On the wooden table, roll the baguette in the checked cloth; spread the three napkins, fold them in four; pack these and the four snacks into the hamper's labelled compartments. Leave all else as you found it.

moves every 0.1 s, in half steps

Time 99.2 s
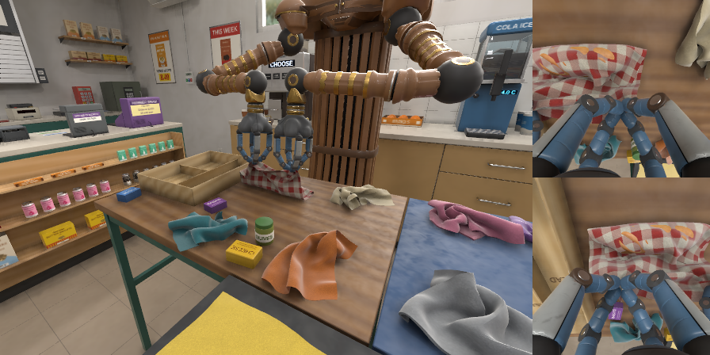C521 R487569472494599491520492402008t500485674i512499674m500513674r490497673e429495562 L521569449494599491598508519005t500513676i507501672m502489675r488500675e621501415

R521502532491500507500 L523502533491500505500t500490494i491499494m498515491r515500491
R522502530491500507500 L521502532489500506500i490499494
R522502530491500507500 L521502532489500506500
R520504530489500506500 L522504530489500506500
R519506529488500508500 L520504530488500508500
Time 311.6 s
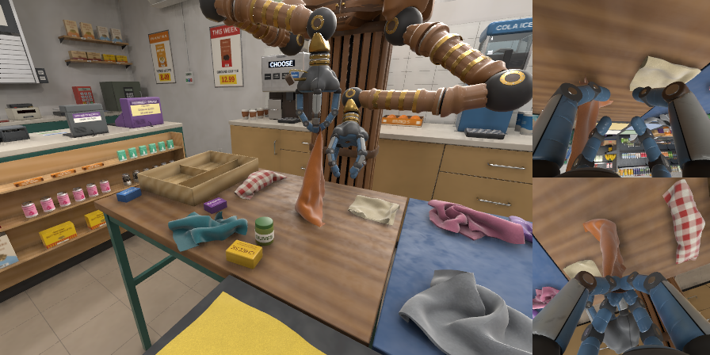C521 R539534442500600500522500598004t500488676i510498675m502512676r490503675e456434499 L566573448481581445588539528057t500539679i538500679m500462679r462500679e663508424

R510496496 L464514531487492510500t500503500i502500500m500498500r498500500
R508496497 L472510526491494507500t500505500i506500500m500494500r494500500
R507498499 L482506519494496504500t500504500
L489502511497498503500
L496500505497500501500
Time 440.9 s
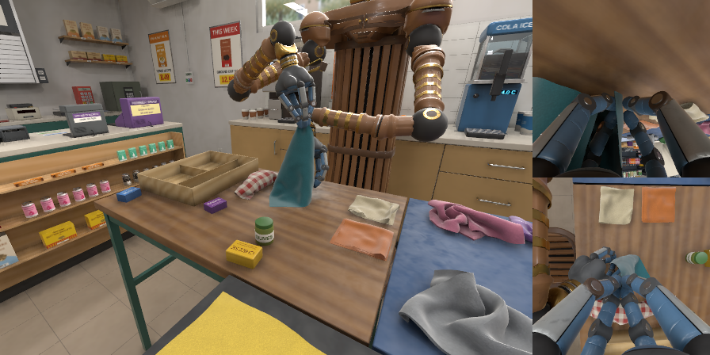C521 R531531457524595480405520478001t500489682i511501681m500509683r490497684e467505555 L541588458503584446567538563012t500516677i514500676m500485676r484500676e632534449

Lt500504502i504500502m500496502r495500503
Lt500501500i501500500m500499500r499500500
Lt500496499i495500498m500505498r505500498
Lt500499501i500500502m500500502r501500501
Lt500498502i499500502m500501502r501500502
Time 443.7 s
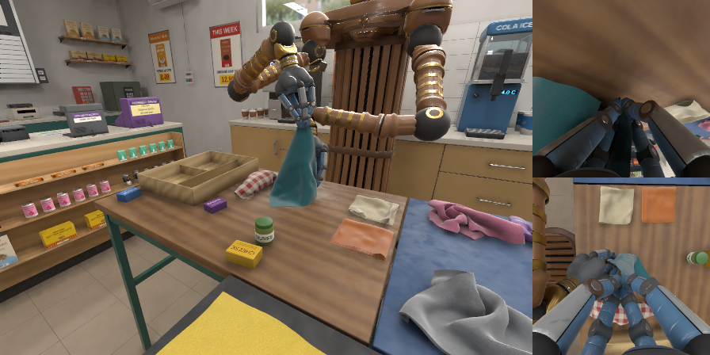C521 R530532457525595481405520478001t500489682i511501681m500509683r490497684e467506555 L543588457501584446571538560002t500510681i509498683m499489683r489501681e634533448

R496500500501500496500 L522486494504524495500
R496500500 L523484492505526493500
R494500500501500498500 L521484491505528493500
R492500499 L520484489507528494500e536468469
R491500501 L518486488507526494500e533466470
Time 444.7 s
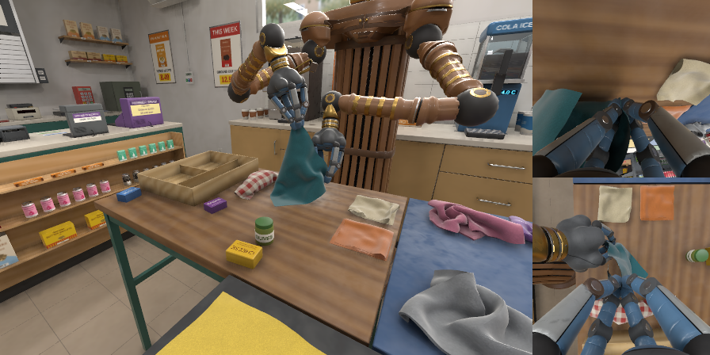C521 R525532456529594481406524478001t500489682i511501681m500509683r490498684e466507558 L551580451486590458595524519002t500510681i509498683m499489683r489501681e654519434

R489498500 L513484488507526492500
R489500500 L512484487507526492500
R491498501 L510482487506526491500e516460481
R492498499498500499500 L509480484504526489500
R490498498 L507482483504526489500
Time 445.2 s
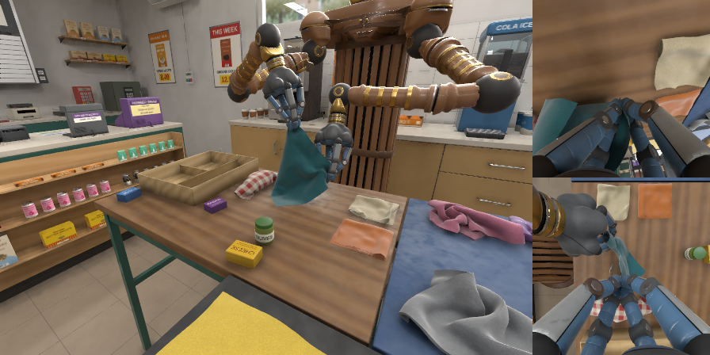C521 R521532456529594481406524477001t500489682i511501681m500509683r490498684e466507559 L554576448484593466599515495002t500510681i509498683m499489683r489501681e659509428

R490498498 L506482485504526489500
R492496499499500497500 L505480483504526489500
R492496499 L503480482504526489500
R490498498 L504478480504526489500
R490496498 L503478482504526489500
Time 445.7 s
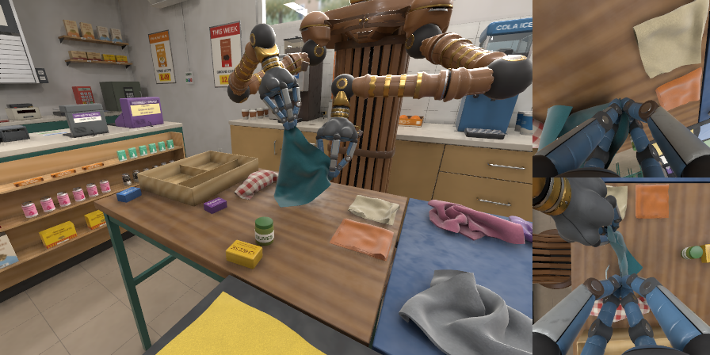C521 R518532455530593480406526477001t500489682i511501681m501509683r490498684e466507560 L555571443487596474595505470002t500510681i509498683m499489683r489501681e661499424

R492496499498502499500 L501478481504524489500e499460487
R492496499 L501476481504524489500
R490496498 L501474481504526489500
R490496498499500497500 L501474481504526489500
R490498498 L501474481504526489500
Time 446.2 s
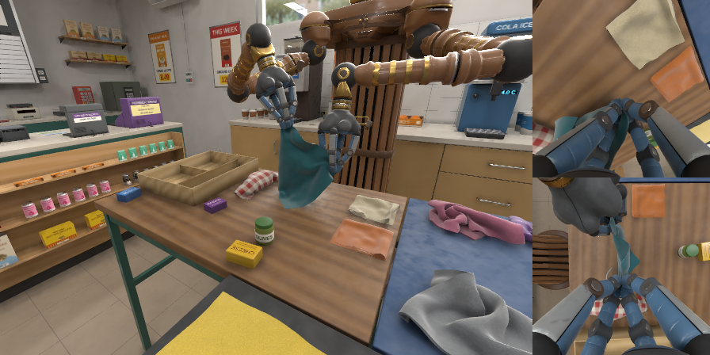C521 R515531454531593479406527478001t500489682i511501681m500509683r490498684e466507560 L555565437492598480585497448002t500510681i508498683m499489683r489501681e660488421

R488498497 L499472480503526488500
R488496497 L499470480503524488500
R490494498498500499500 L499468480503524486500
R490494498 L500466478502526486500
R488496497499500497500 L497464480501526487500e476458495
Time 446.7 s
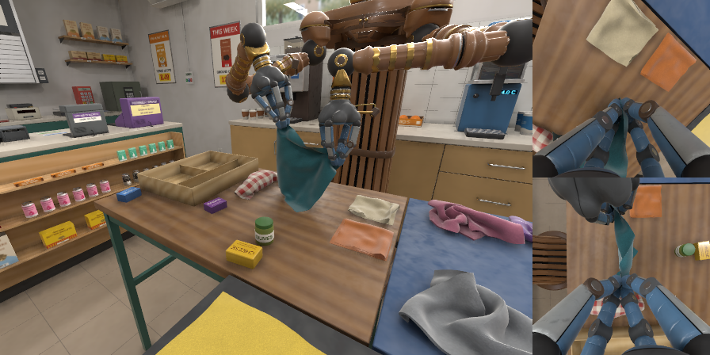C521 R512531453532592478407527477001t500489682i511501681m500509683r490498684e465507561 L555557431500599484569489428002t500510681i508498683m499489683r489501681e656479420

R488496497e496494499 L496464479503524488500
R488494497 L496462479503524486500
R489494496498500499500 L495460481502524486500
R491494496 L494458483501524487500
R491494496 L491456484503524486500
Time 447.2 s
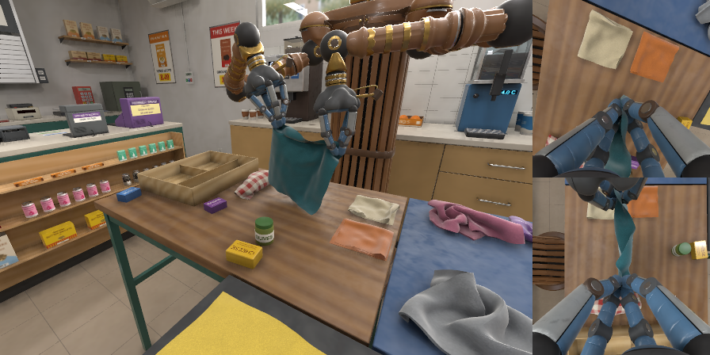C521 R508530451534591478407529477001t500489682i511501681m501509683r490498684e464506561 L553546425508599486549483414002t500510681i508498683m499489683r489501681e650468419

R491494496498500499500 L491452484503524486500
R491496496 L491450484503524486500
R491496496 L491448484503524486500e461462506
R493494495499500497500 L491452486503522486500e463464507
R495496496 L492456488503518488500e469470507
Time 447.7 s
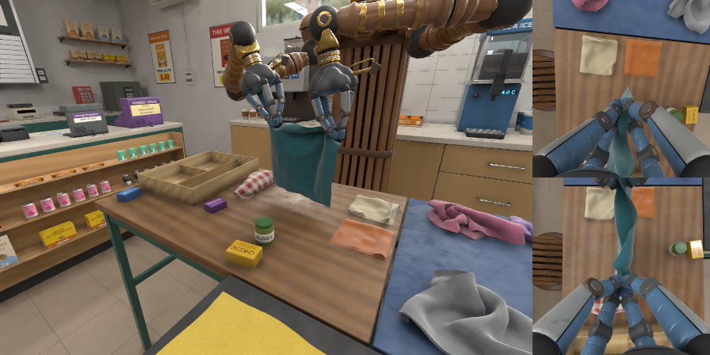C521 R505529450535591477408530476001t500489682i511501681m501509683r490498684e464505561 L550533420518597486525482405002t500510681i508498683m498489683r489501681e641458420

R496498499 L495468491501514492500
R498496499 L498480495500508496500
L501490498
hold
L504498501500502500500
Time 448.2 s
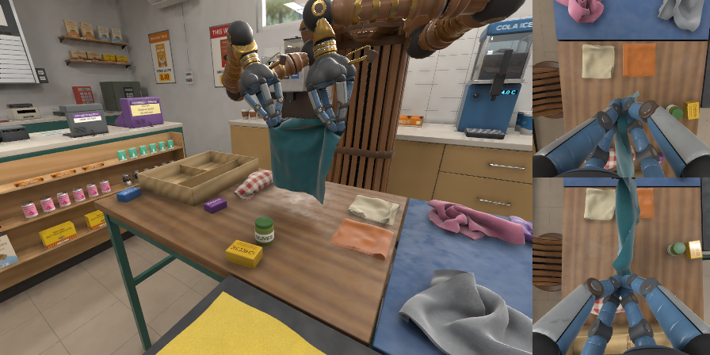C521 R504528449535591477408530476001t500489682i511501681m501509683r490498684e464505561 L549528419521597486518482403002t500510681i508498683m498489683r489501681e638455421

hold
L502498501500500500500
hold
hold
L503500503
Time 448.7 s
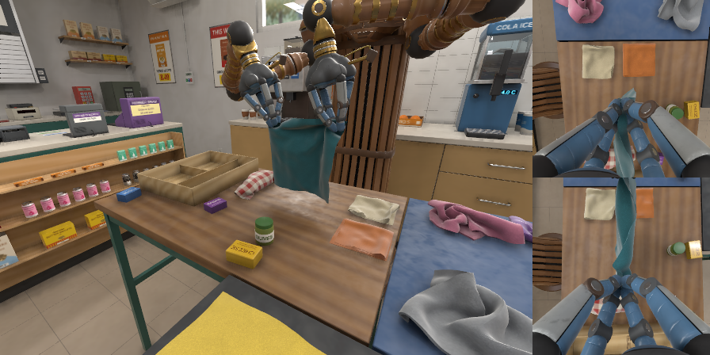C521 R504528449535591477408530476001t500489682i511501681m501509683r490498684e464505561 L549528419522597486518482403002t500510681i508498683m498489683r489501681e638455421

hold
hold
L502498501
hold
hold
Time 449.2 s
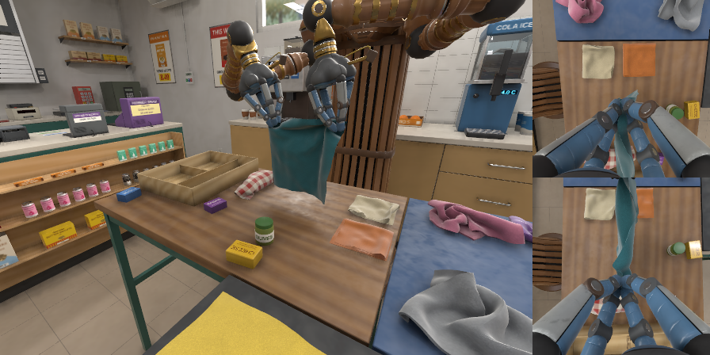C521 R504528449535591477408530476001t500489682i511501681m501509683r490498684e464505561 L549528419522597486518482403002t500510681i508498683m498489683r489501681e638455421

hold
R499496497 L499496497
R492494493 L495494491
R480494485 L489494480
R473496476 L482496469
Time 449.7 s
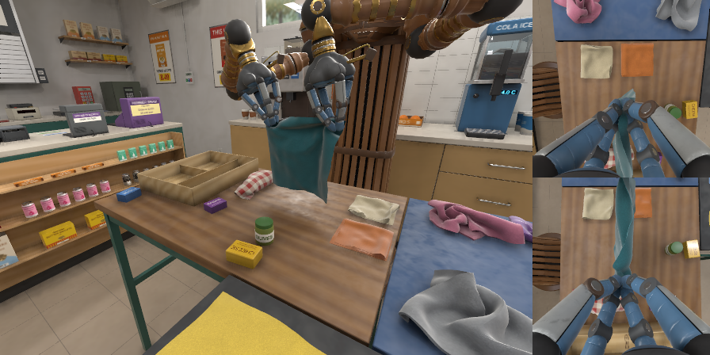C521 R502528447535591477408530476001t500489682i511501681m501509683r490498684e464503559 L548527416522597486518482403002t500510681i508498683m498489683r489501681e637455421

R467502465497502501500 L475502460497500501500
R466510461494502504500e504486480 L472510457494502504500e473504508
R480522479493502508500 L486522477491502505500
R499532502492504510500 L502532501489502506500
R513542520490504509500 L514544519488502508500
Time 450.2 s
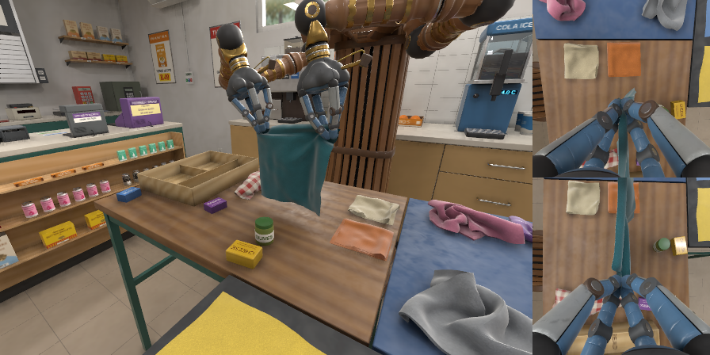C521 R495533440531591472406525477000t500489682i511501681m501509683r490497684e465504558 L542533409519596481517477404002t500510681i508498683m498489683r489501681e634457422

R519546529493502508500 L521548528491502507500
R522546530494502509500 L522546530493502506500e519524495
R522542530495502507500 L521542532493502506500e517518496
R524540536495502507500 L525538534493500506500
R527538539495502507500e506536539 L527536539494500504500
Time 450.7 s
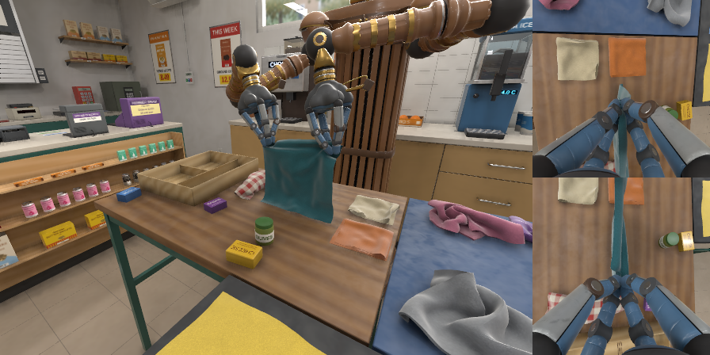C521 R500544447525591467404518477000t500489682i511501681m501509683r490497684e467516569 L547544416513595473517471406002t500510681i508498683m498489683r489501681e641463420

R527534539495502507500e508532540 L527536539494502504500
R527534539496502505500e511534537 L527536539494502504500
R526536538496502505500 L527536539494500504500
R526538538498502506500 L526538536496500505500
R524536536497500507500 L524538536497502503500
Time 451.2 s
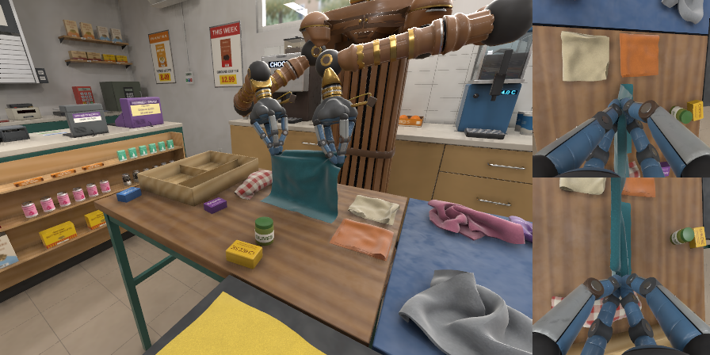C521 R507556459519590461403511479000t500489682i511500681m501509683r490497684e470526581 L555556427509594467518466408002t500510681i508497683m498488683r489501681e646468420

R524538536497500507500 L524538536497502503500
R524538536498502506500e516528536 L524538536494500504500
R524536536497502507500e516526536 L524538536494500504500
R526536536497502507500e520528536 L526538536494502504500
R526538536497502507500e522530537 L526538536496502505500
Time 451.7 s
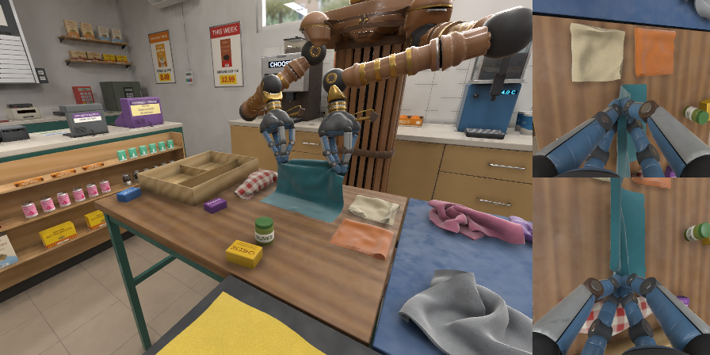C521 R514567468512590458402504479000t500489682i511500681m501509683r490497684e476535592 L561567436505593462518462409002t500510681i508497683m498488683r489501681e649475420

R526538536497502507500e521528539 L526536536496500505500
R526536538497502507500e521526539 L526536536494500504500
R526534538497502507500e521522539 L526534538493502506500
R526534538497502507500e520520541 L527534541493502506500
R527532539496502509500e520520541 L529534540493502506500
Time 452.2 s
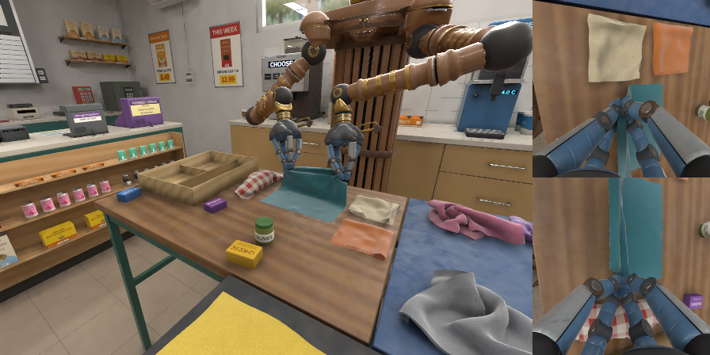C521 R520577478505589454402496481000t500489682i511500681m501509683r490497684e482542604 L568577446500591457520458411002t500510681i508497683m498488683r489501681e650483421

R529532542496504511500e520516541 L527532539493502508500
R529530542496504511500e519512540 L529532542493502508500
R529530542496502511500e517510539 L529530542493502508500
R529530542496502511500e515508538 L529530542494502509500
R529528540496504509500e512506535 L529530542495502507500
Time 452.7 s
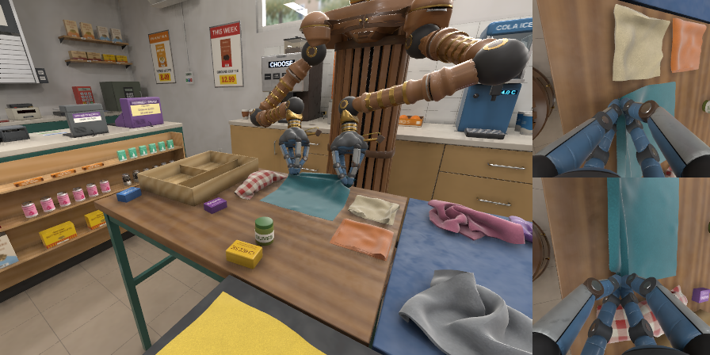C521 R528586489495586450402485484000t500489682i511500681m501509683r490497684e488545617 L575586457492587452521454414002t500510681i508497683m498488683r489501681e651492423

R526524536497502507500 L528524537493500506500
R521520532497502507500 L523520533496500505500
R516514524 L517514522497500503500
R511508515500500504500 L512508513
R505504509501500503500 L506504507
